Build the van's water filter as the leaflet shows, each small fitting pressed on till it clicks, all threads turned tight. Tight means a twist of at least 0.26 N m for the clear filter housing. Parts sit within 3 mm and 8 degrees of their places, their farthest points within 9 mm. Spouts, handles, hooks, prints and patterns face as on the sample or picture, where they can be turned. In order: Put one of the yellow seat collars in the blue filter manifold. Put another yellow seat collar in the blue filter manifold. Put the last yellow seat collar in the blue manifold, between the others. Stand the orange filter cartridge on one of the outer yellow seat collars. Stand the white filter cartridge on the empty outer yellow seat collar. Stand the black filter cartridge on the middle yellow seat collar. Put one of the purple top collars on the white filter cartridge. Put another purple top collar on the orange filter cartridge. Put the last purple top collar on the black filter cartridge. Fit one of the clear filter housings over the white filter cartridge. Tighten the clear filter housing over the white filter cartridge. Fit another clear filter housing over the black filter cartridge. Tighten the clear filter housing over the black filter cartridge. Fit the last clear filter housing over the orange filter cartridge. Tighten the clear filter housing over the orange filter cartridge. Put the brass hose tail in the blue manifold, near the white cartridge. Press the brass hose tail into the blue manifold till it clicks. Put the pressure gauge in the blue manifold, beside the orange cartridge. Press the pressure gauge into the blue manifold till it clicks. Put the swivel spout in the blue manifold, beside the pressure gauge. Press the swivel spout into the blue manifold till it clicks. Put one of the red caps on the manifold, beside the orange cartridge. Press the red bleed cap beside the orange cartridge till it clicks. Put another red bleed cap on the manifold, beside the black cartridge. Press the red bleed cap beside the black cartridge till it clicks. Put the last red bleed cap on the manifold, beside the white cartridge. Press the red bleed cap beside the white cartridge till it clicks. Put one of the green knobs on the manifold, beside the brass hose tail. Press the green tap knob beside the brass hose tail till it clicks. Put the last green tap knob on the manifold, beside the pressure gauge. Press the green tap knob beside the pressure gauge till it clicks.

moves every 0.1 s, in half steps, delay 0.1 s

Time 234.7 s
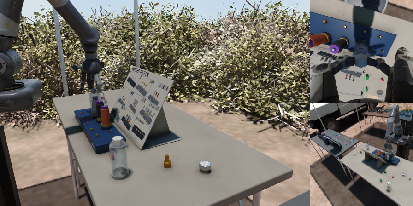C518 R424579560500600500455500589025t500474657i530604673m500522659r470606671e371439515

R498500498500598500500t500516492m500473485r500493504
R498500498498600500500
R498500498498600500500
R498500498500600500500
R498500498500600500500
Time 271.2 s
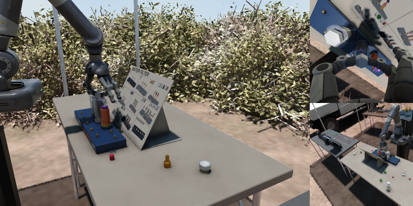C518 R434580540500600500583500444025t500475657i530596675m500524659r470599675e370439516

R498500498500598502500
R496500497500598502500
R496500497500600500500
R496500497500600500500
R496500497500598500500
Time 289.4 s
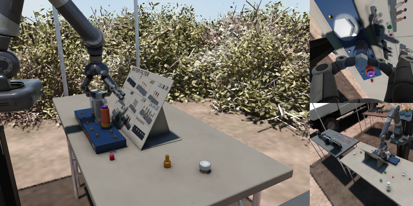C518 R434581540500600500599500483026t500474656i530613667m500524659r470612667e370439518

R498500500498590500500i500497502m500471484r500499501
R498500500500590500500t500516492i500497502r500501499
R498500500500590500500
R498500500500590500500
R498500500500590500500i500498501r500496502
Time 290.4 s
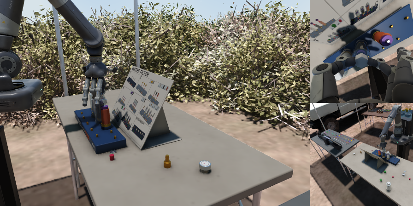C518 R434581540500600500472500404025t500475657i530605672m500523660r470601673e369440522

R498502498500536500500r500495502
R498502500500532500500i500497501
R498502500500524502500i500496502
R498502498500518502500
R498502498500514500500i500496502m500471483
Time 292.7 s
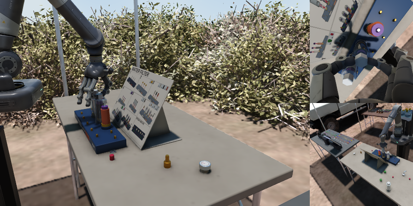C518 R434581540500600500441500419030t500472657i530594676m500526661r470595676e368440523

Rt500495500i500504498m500505499r500504498
Rt500494500i500517491m500506499r500515492
Rt500496501i500520489m500504500r500520488
Ri500516490r500519488
R500490500i500513491r500515489
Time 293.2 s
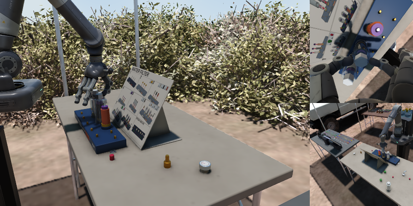C518 R434581540500600500440500420041t500466658i530613666m500531660r470613665e368440523

R500476502i500510492r500510493
R503462507500494500500t500501500i500508494r500506495
R505452515500488500500r500503497
R511448528500480500500i500502498
R515450541500470500500
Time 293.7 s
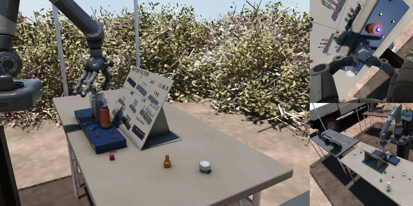C518 R435570544500600500448500415041t500467658i530624657m500531660r470624657e363438519

R520458555500462500500i500501499
R523466563500456502500i500503497r500501500
R522472565500454502500
R522474565500454500500i500504496
R522474565500454498500
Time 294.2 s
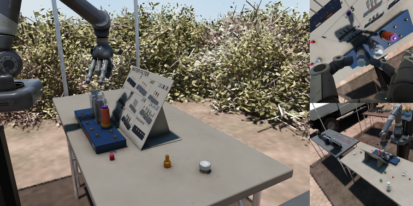C518 R441560560499600499487499401041t500467658i530621660m500531660r470625657e366439524

R522472565502454498500
R522472565502454500500
R523472563502454500500
R523472563500454500500
R523472563500456500500
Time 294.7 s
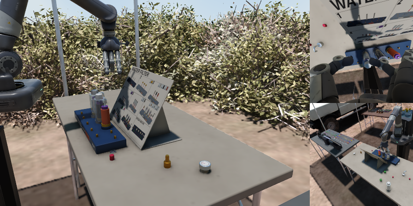C518 R447552578500600499531499405041t500467658i530622660m500531660r470625657e371442531

R522474565502454500500
R525474564502454500500
R525476564502454500500
R522480565500454498500
R522488565500454498500
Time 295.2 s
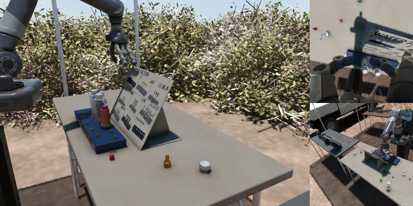C518 R454546597500600499569500428041t500467658i530622660m500531660r470625657e379448539

R522496567502454500500
R523512563502456500500
R524528559500456500500
R520542557502458500500
R520556555502462498500
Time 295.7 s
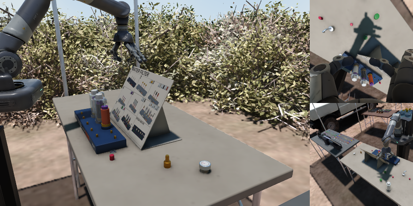C518 R460550614499600499593500464041t500467658i530622660m500531660r470625657e389458550

R519564552502464498500
R517566552502464500500
R519568552500464498500
R519568550500464498500
R516562546502468498500
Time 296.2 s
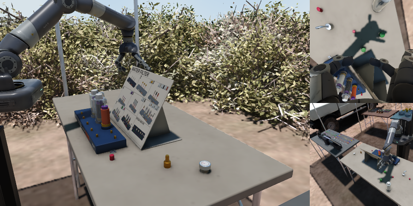C518 R465569629500600499600500499041t500467658i530622660m500531660r470625657e399474561

R515554539502472498500
R511538528502480498500
R507524518502486500500
R504512509
hold
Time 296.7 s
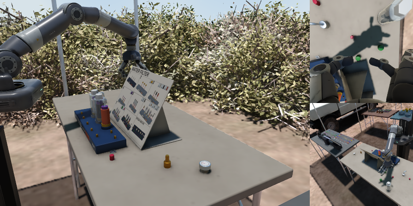C518 R467578636500600500599501517041t500467658i530622660m500531660r470625657e403484565

hold
hold
hold
hold
B506500503
B518500509
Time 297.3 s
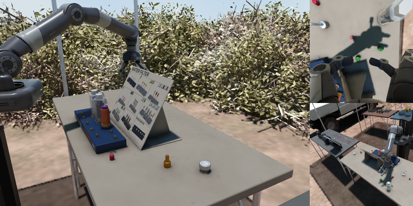C518 R467578636500600500599500516041t500467658i530622660m500531660r470625657e404483565

B531501518
B543501525
R499502504 B552501529
R500500502 B558502531
B559502533
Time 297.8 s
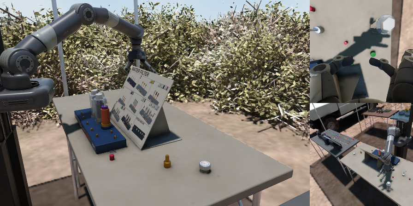C518 R477578651500600500597500524041t500467658i530622660m500531660r470625657e422483578

B556502529
B549501525
B539501520
B527501515
R499498497 B514500507
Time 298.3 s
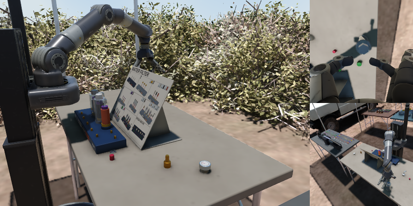C518 R488579672499600500594500534041t500467658i530622660m500531660r470625657e438483591

hold
R500496496
hold
hold
R495506502500484500500
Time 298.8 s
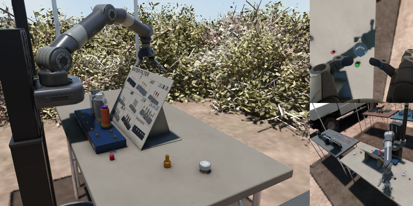C518 R489578673500600500594500534041t500467658i530622660m500531660r470625657e439483592

R490510503500470500500
R493516502500478500500
R498524499
R500532500
R500536500
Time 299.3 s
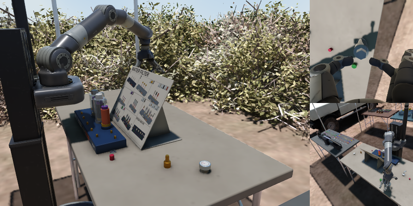C518 R487583673500600500588500548041t500467658i530622660m500531660r470625657e440485592

R498534499
R500528500
R500520500
R500516500
R500510500
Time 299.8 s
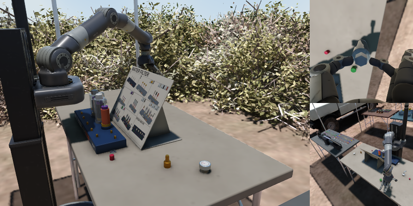C518 R487591674500600500588500548041t500467658i530622660m500531660r470625657e441488593

hold
hold
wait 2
Rt500505500i500503497m500496500
Rt500512500m500488500
Rt500505498i500502498m500493497r500499501
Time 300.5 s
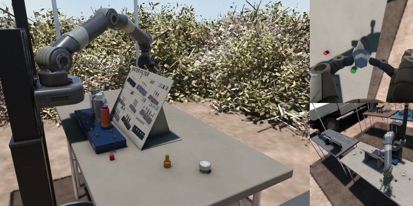C518 R487591674500600500588500548033t500471658i530621660m500527660r470625657e441488593

Rt500501500i500504496m500498500r500499500
Rt500502498i500503497m500491496r500499501
Rt500510495i500499500m500480491r500496504
Rt500517491i500496503m500472484r500494505
Ri500494504r500491507
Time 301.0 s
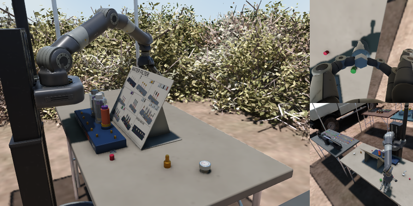C518 R487592674500600500588500548025t500473657i530615665m500522659r470620661e441488594

R501496498t500518491i500495503m500472484r500492506
R499486497i500498502r500492506
R499472497500498500500i500501500r500492505
R497454490500494500500i500502499
R495438479500490500500
